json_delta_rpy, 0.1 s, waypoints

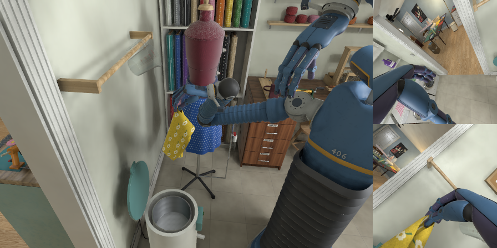R 575 -524 1269, 49 -45 -75, 60 -44 66, 0, tips 14 30 145, 22 43 142, 6 42 142, -10 51 136. L 530 -82 1536, 0 0 -100, -100 0 0, 116, tips 15 27 139, 23 -111 142, 6 -111 142, -11 -111 137. Camera 1048 139 1755, -51 -64 -57, -79 62 0

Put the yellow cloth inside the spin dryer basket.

{"right": {"position": {"x": 4.2, "y": -8.7, "z": -54.8}, "rotation": {"roll": 3.8, "pitch": 5.4, "yaw": 2.2}, "thumb": {"thumb_x": 2.5, "thumb_y": 19.9, "thumb_z": -1.8}, "index": {"index_x": -2.9, "index_y": -11.0, "index_z": -5.0}, "middle": {"middle_x": -0.3, "middle_y": -5.6, "middle_z": -2.8}, "ring": {"ring_x": 0.0, "ring_y": -0.1, "ring_z": 0.0}}, "left": {"position": {"x": 0.1, "y": -0.2, "z": -0.1}}}
